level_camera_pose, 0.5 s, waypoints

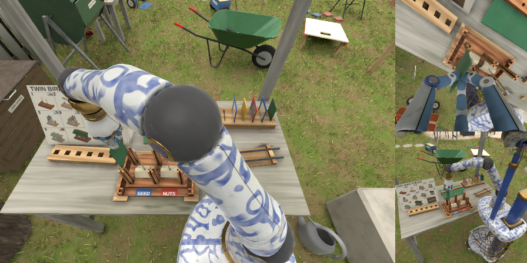R -283 516 328, -5 100 1, 100 5 -1, 0, tips 0 -10 147, 5 4 146, -5 4 146. Base. Head 0 54. Camera 1593, 0 81 59, 100 0 0
R429629332495600501600505499000t500500500i500500500m500500500 B500500500 E500500

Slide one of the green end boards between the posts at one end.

R429649332495600501600505499010t500518490i481488485m519488485
